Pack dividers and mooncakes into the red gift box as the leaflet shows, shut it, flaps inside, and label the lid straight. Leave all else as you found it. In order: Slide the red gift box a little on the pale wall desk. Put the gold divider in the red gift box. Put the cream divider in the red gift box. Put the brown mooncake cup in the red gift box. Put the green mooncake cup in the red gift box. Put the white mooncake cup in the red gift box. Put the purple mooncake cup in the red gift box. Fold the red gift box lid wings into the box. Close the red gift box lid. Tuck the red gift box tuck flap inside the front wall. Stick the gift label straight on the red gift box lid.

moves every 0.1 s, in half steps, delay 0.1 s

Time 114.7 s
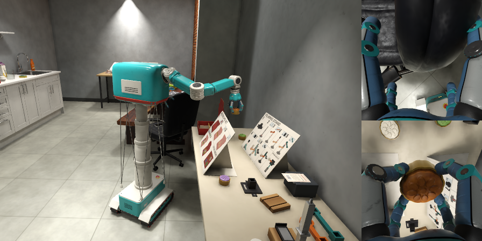C519 R603612633514599500572490431052t500468623i533500622m500534623r467500623e529575607 L469649831546574549587453489126t500575622i573500623m500427623r427500623e372597810

Ri473499488m495471489 L450500503498510501500t500494502
Rm495471489 L448500504498510501500t500494502
Rm495471489 L448500504498510501500t500493502
Rm495471489 L449500506499510498500
Rm495471489 L449500506499510498500e446478505
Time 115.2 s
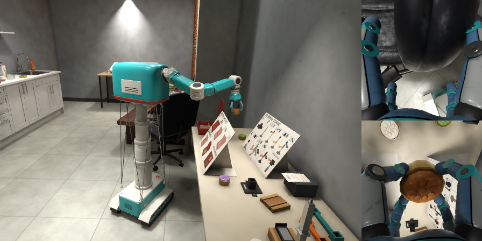C519 R603612633514599500572490431052t500468623i533500622m500534623r467500623e529575607 L458649830551574544586453480126t500573623i573500623m500427623r427500623e360594811

Rm495471489 L448500508498510501500e449472506
Rm495471489 L453498508498510501500
Rm494471489 L470500506
Rm494471489 L487500505
Rm494471489 Lt500497501
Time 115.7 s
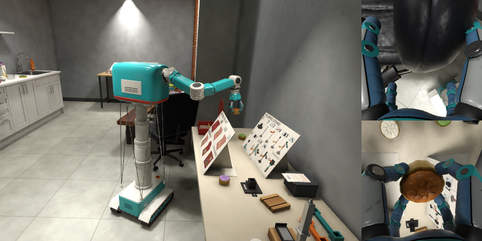C519 R603611633514599500572490431052t500468623i533500622m500534623r467500623e529575607 L448649831555574539583452472126t500571623i573500623m500427623r427500623e348590812

Rm494471489
R495498507m494471489 L497498504t500499500i496500500m500504500r504500500
R465498529m494471489 Lt500501500i488500500m500512500r512500500
R431500550i473499489m494471489 L496498502i488500500
R414500561i473499489m494471489 L496496502t500501500i489500500m500510500r511500500
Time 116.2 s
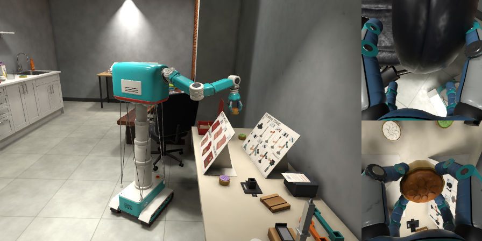C519 R600612636514599500572490431052t500468623i533500622m500534623r467500623e528575606 L447649831555574538583452472126t500571623i568500624m500432624r432500624e348589812

R414500561m494471489 L494496501i489500499m500510499r511500499
R414500561501502502500m494471489 L481496494i489500500m500511500r511500500
R416500560m494471489e483520497 L467498488t500496501i498500500m500501500r502500500
R420502563i473499489m494471489 L460498482500500500500t500486504i488500501m500512501r512500501
R427506564i473499489m494471489 L459492481t500474505i473500498m500527498r527500498
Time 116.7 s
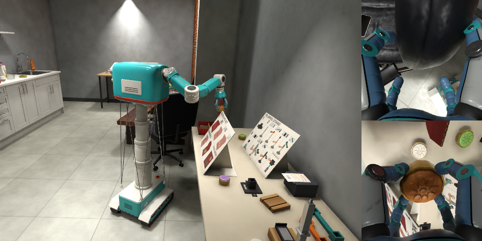C519 R575613654514599500571490430052t500468623i533500622m500534623r467500623e520581603 L442649829555574539584453472113t500572623i553500623m500446624r447500623e343589810

R440516564i473499489m494471489 L461472477t500464502i457500489m500543489r543500489
R456522563i473499489m494471489 L465452471t500465494i462500485m500539485r538500485
R472530564i473499489m494471489 L468440467t500500495i520500501m500481501r481500501
R486538565i473499489m494471489 L472436467t500512497i533500507r467500507
R503546568i473499489m494471489 L485434467e483458506
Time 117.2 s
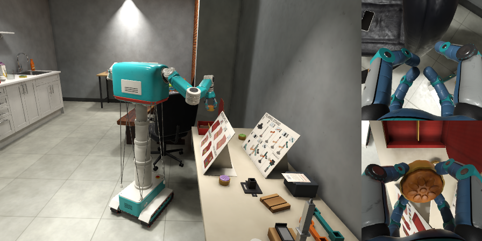C519 R562620671514599500571490430052t500468623i533500622m500534623r467500623e527583608 L432639822555574539584453472050t500539623i524500620m500475620r476500619e332582809

R518552567500502500500i473499489m494471489 L502432465499502498500
R529560566i473499489m494471489 L525430460501506497500
R534564568i473499489m494471489 L544428458501508497500m500498500
R539566568i473499489m494471489e545534562 L554428457502508499500
R539566568m494471489 L556426456501508497500
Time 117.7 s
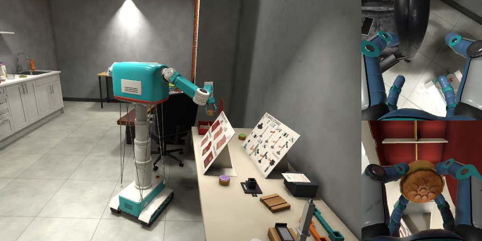C519 R568634688514599499570490430052t500468623i533500622m500534623r467500623e539587619 L436623813557573537582452469085t500549623i548500623m500451623r451500623e336576812

R537566569503500501500m494471489 L556428456501508497500
R534558563m494471489 L553428459501508497500e572470522
R519536537m494471489 L546428472501506497500e563460517
R506510512m494471489 L536434486501504497500
Rm494471489 L517460494
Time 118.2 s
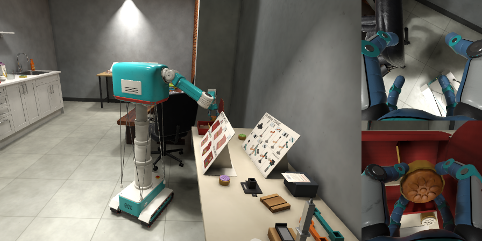C519 R577651704514599500570490429052t500468623i533500622m500534623r467500623e547596636 L452602802561571534578450463085t500549623i549500623m500451623r451500623e356567819

Ri474499489m494471489 L505484497
Ri474499489m494471489 L500496500
Ri474499489m494471489
Ri474499489m494471489r531499486
Ri474499489m494471489
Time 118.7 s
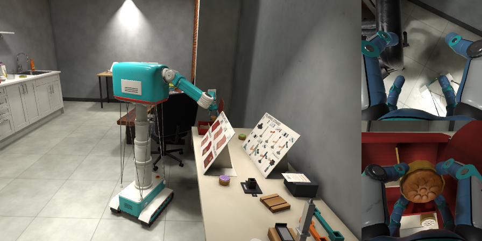C519 R577651704514599500570490429052t500468623i533500622m500534623r467500623e547596635 L453598801562571534578450462085t500549623i549500623m500451623r451500623e357566819

Ri474499489m494471489 L497498499
Ri474499489m494471489r531499487 L496498500
Ri474499489m494471489r531499487
Ri474499489m494471489
Ri474499489m494471489
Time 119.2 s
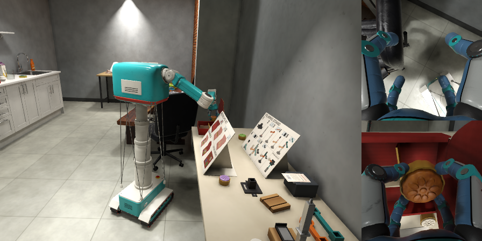C519 R577651704514599500570490429052t500468623i533500622m500534623r467500623e547596635 L453598801562571534578450462085t500549623i549500623m500451623r451500623e356566819

Ri474499489m494471489
Ri474499489m494471489 L501484511t500491500i492500500m500508500r508500500
Ri474499489m494471489 L500460531502498499500t500488500i488500500m500512500r512500500
Ri474499489m494471489 L496444554t500488500i488500500m500512500r512500500
Ri474499489m494471489 L490440573500496500500t500488500i488500500m500512500r512500500
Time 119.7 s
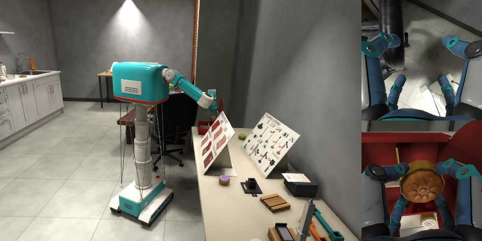C519 R577651704514599500570490429052t500468623i533500622m500534623r467500623e547596635 L453593806562571534578450463068t500540623i541500623m500458623r459500623e353561819

Ri474499489m494471489 L480444580500494500500t500488500i488500500m500512500r512500500
Ri474499489m494471489 L474450576502494499500t500488500i488500500m500512500r512500500
Ri474499489m494471489 L466462566500494500500t500497499i494500498m500506498r506500498
Ri474499489m494471489 L458474555500494500500t500488495i482500493m500518493r518500493
Ri474499489m494471489 L448490542500494500500t500498499i497500499m500503499r503500499
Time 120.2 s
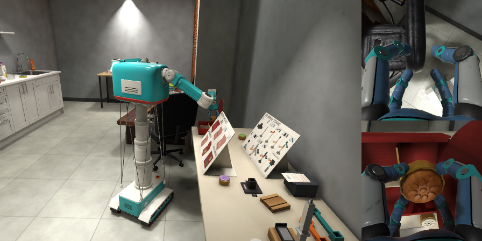C519 R577651704514599500570490429052t500468623i533500622m500534623r467500623e547596635 L447581824560571537580450466040t500526623i527500623m500472623r473500623e344554817

Ri474499489m494471489 L439502531500494500500t500490497i487500496m500513496r513500496
Ri474499489m494471489 L429516520500494500500t500503503i505500504m500495504r495500504e430490468
Ri474499489m494471489 L421528509500494500500t500497500i495500499m500505499r505500499
Ri474499489m494471489 L415538501500494500500t500505503i507500503m500494503r493500503
Ri474499489m494471489 L411544496500494500500
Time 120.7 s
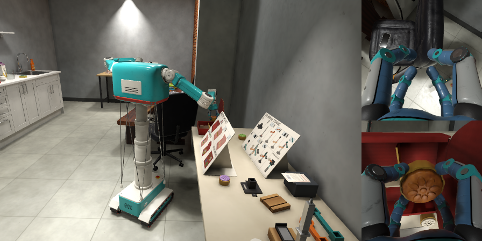C519 R577651704514599500570490429052t500468623i533500622m500534623r467500623e547596635 L428585832558571540582450471026t500520622i519500621m500481621r481500621e322551806

Ri474499489m494471489 L410546494500494500500
Ri474499489m494471489 L409546493501494502500m500497501
Ri474499489m494471489 L429534493501496502500t500501500
Ri474499489m494471489 L467516497500498500500
Ri474499489m494471489
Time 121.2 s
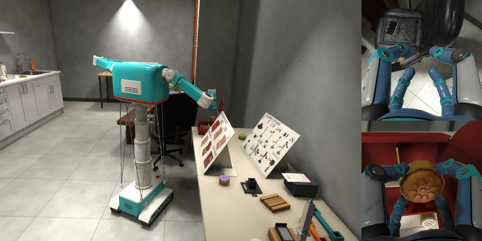C519 R577651704514599500570490429052t500468623i533500622m500534623r467500623e547596635 L407596831556571543583450475034t500524623i524500623m500476623r476500623e307547793

Ri474499489m494471489
Ri474499489m494471489
Ri474499489m494471489
R499500498i474499489m494471489
R505520497i474499489m494471489
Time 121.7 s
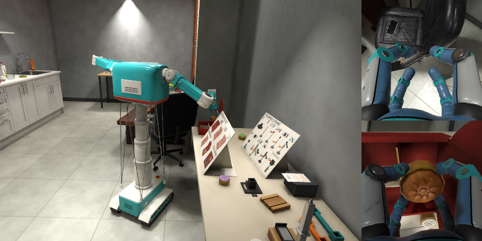C519 R577651704514599500570490429052t500468623i533500622m500534623r467500623e547596635 L406597831556571543583450475035t500524623i524500623m500476623r476500623e307547792

R510540497i474499489m494471489
R508546498500498500500i474499489m494471489
R504544500i474499489m494471489
R502544499i474499489m494471489
R500540500i474499489m494471489r531499486e488524508
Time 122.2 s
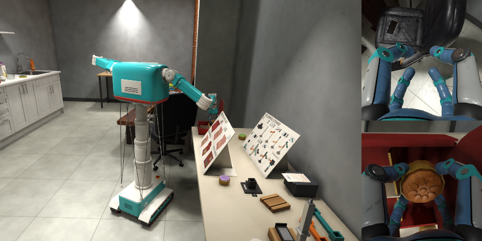C519 R579662704513599500571491430052t500468623i533500622m500534623r467500623e545601637 L406597831556571543583450475035t500524623i524500623m500476623r476500623e307547792

R500532500i474499489m494471489r531499486
R497524499i474499489m494471489r531499487
R499518498i474499489m494471489r531499487
R499516498i474499489m494471489r531499487
Ri474499489m494471489r531499487
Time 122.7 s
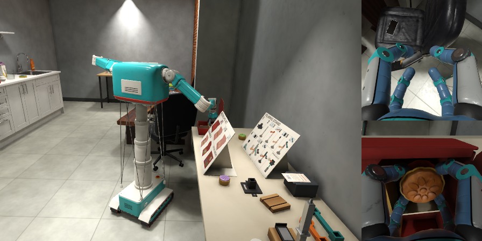C519 R579670704514599500571491430052t500468623i533500622m500534623r467500623e543604638 L406597831556571543583450475035t500524623i524500623m500476623r476500623e307547792

Ri474499489m494471489r530499487
Rt499522491i474499489m494471489r531499487
Rt499522491i474499489m494471489r531499487
Rt500517494i480499493m495477493r524499492
Rt500506498i493500498m498492498r509500498
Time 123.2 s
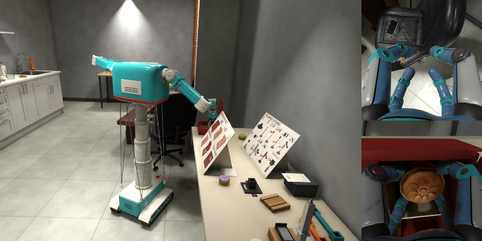C519 R579671704514599500571491430052t500468623i533500622m500534623r467500623e543604638 L406597831556571543583450475035t500524623i524500623m500476623r476500623e307547792

Rt500499500i501500500m500501500r499500500
R500498500t500498500i502500500m500502500r498500500
R500496500t500497500i503500500m500503500r497500500
R497486499t500497500i503500500m500503500r497500500
R497476499
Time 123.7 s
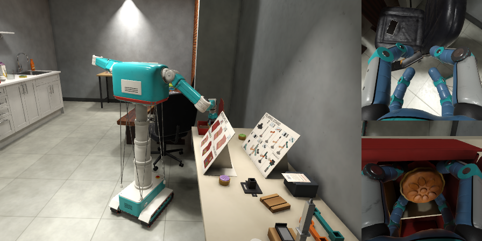C519 R579670704514599500571491430059t500465623i536500623m500537623r464500623e544604638 L406597831556571543583450475035t500524623i524500623m500476623r476500623e307547792

R499468498i501500500r499500500
R499462498t500498500m500499500
R497450499i501500500m500499500
R493438499r499500500e509478491
R485428497e507476487
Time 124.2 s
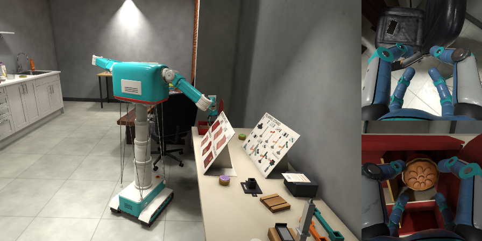C519 R578660704514599501571490430062t500462623i538500622m500538623r462500623e546599636 L406597831556571543583450475035t500524623i524500623m500476623r476500623e307547792

R475422490e504472482
R461418486
R452418484
R452416484
R459416485e507456483
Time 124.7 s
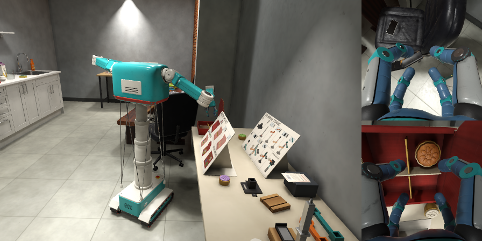C519 R570641701514599501571490430063t500462623i538500622m500538623r462500623e546592631 L406597831556571543583450475035t500524623i524500623m500476623r476500623e307547792

R471416488e516436487
R486416494e522420495
R503416501e522422500
R521418505e520430508
R536418509e520440517
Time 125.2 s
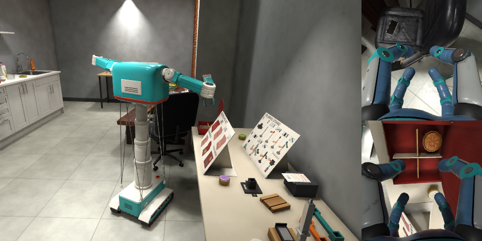C519 R564618700514599501571490430063t500462623i538500622m500538623r462500623e550574628 L406597831556571543583450475035t500524623i524500623m500476623r476500623e307547792

R547416514
R553416516
R552422514
R531450509
hold
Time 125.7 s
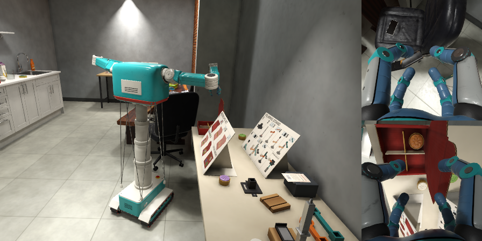C519 R577595704514599501571491430063t500462623i538500622m500538623r462500623e556559634 L406597831556571543583450475035t500524623i524500623m500476623r476500623e307547792

hold
hold
hold
hold
hold
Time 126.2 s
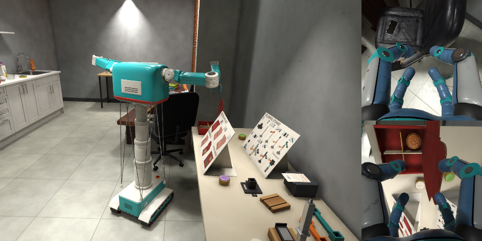C519 R577594704514599500571491430063t500462623i538500622m500538623r462500623e556559635 L406597831556571543583450475035t500524623i524500623m500476623r476500623e307547792

R500500500
hold
hold
hold
B496500495
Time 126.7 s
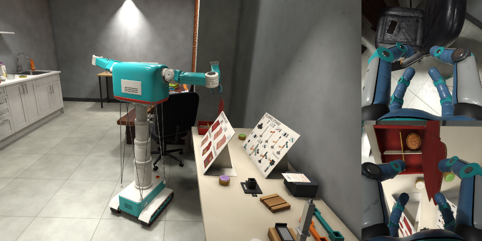C519 R578595704514599500571490430063t500462623i538500622m500538623r462500623e556559635 L406597831556571543583450475035t500524623i524500623m500476623r476500623e307547792

B483500481
R496496493 B468501462
R493494483 B459501450
B458499448
B465498452
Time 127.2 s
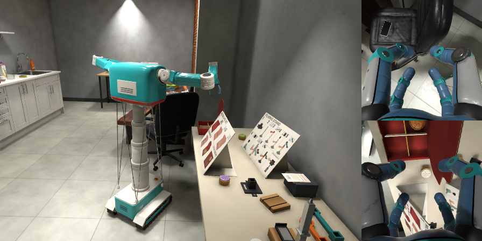C519 R568594676514599499564491424063t500462623i538500622m500538623r462500623e539560606 L410596819560571538580450467035t500524623i524500623m500476623r476500623e308547790

B479498465
B496499479
B512500480
B525500474
B538500465
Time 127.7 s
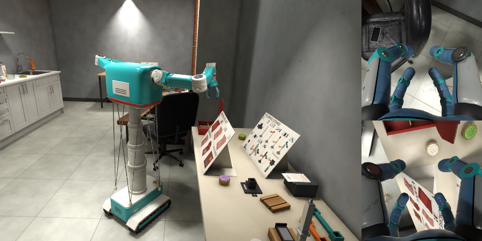C519 R565594657514599498556491418063t500462623i538500622m500538623r462500623e531560594 L420596815563570533577450460035t500524623i524500623m500476623r476500623e316547796

B548500456
L501498502 B556499447
B561498440
R501500499 B563498437
B561497439
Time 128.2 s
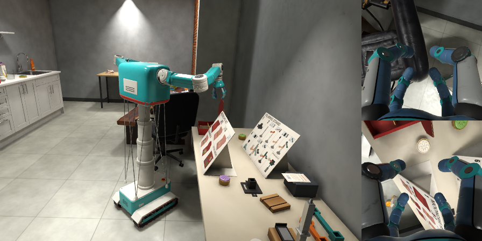C519 R577595653513599496542491410063t500462623i538500622m500538623r462500623e533560596 L460597832567571522569450448035t500524623i524500623m500476623r476500623e354547830

B557496446
B550495460
R500498500 B540494474
B528493488
R496496500 L492496498 B515492506
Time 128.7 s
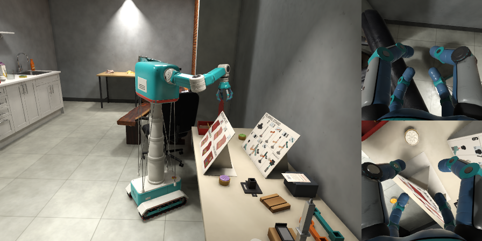C519 R584595641512599493521490403063t500462623i538500622m500538623r462500623e527560595 L511597841570571506556450434035t500524623i524500623m500476623r476500623e405547863

hold
hold
hold
hold
hold
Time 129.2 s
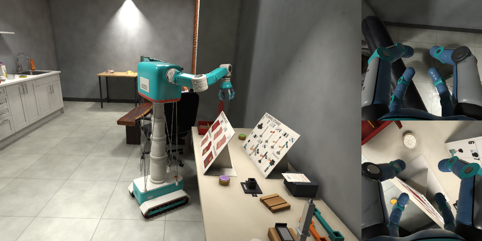C519 R587595644512599493522491403063t500462623i538500622m500538623r462500623e532559597 L512597843570571506556450434035t500524623i524500623m500476623r476500623e408547865

hold
hold
hold
hold
B500500500
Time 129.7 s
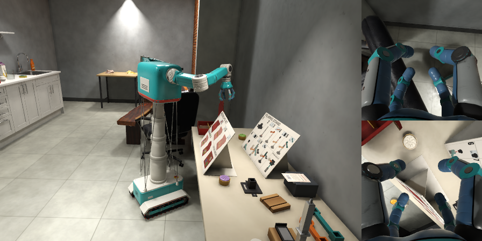C519 R588595644512599493522490403063t500462623i538500622m500538623r462500623e533559598 L512597844570571507556450434035t500524623i524500623m500476623r476500623e407547865

E490500
E465498
E432495
E402493
E385492
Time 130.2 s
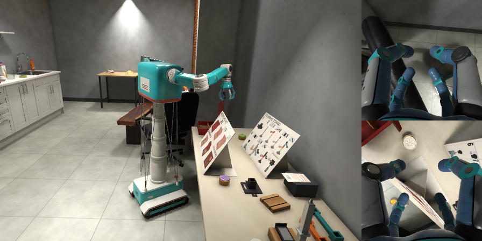C519 R588595645512599493522491403063t500462623i538500622m500538623r462500623e533559598 L512597844570571507556450434035t500524623i524500623m500476623r476500623e408547865

E387492
E406493
E440495
hold
hold
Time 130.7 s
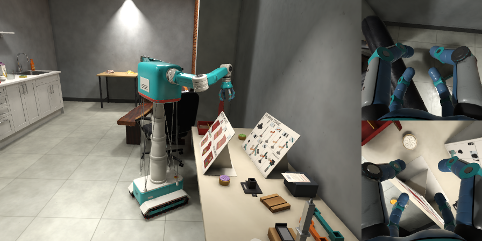C519 R588595644512599493522491403063t500462623i538500622m500538623r462500623e533559598 L512597844570571507556450434035t500524623i524500623m500476623r476500623e407547865

hold
hold
hold
hold
R514514461502514502500t500496500i504500500m500504500r497500500e487506494
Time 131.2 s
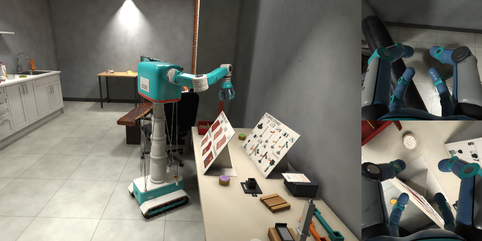C519 R588595644512599493522491403063t500462623i538500622m500538623r462500623e533559598 L512597844570571507556450434035t500524623i524500623m500476623r476500623e407547865

R528530426504530501500t500489500i511500500m500511500r489500500e476508488
R535540421504536501500e480508491
R536542437504536501500
R539550469503534504500t500497500i504500500
R544558499503534504500e533496517
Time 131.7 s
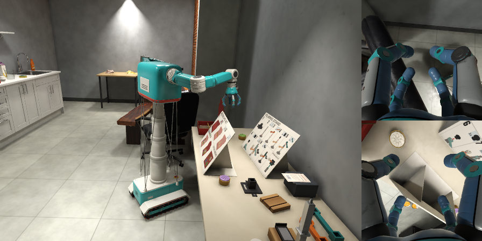C519 R596604629508600494495494400083t500452623i548500623m500548623r452500623e531560596 L512597844570571507556450434035t500524623i524500623m500476623r476500623e407547865

R546564523504534501500e547500525
R547568539504534501500e554514529
R548568547504534501500e557534537 Le502500500
R549572551504534501500e554564542
R549572551504534501500
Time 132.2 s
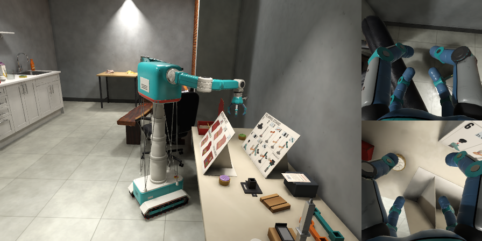C519 R609623637504600495463497407084t500451623i549500623m500549623r451500623e545568606 L512597844570571507557450434035t500524623i524500623m500476623r476500623e407547865

R549572551504534501500
R549572549504534501500
R549570549504534501500
R547572549504534501500
R546568547504534501500
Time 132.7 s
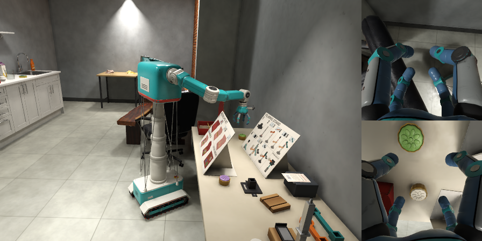C519 R621641648501600498437499422084t500451623i549500623m500549623r451500623e555583619 L512597844570571507557450434035t500524623i524500623m500476623r476500623e407546865

R530544532502522500500
hold
hold
hold
hold
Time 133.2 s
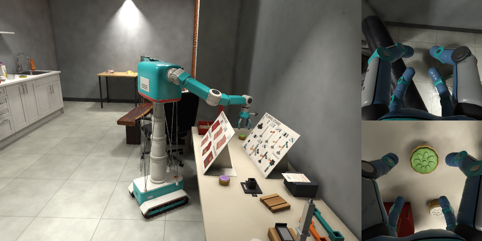C519 R628651655500600500426500433084t500451623i549500623m500549623r451500623e561589630 L512597844570571507556450434035t500524623i524500623m500476623r476500623e407546865

R500498500
R500510498
R501534494
R503550491
R503550495
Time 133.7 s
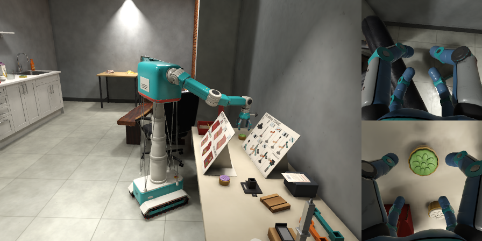C519 R628655654500600500426500433084t500451623i549500623m500549623r451500623e561591631 L512597844570571507556450434035t500524623i524500623m500476623r476500623e407546865

R500542498
R498536498
R500534498
R500536500
R500528500
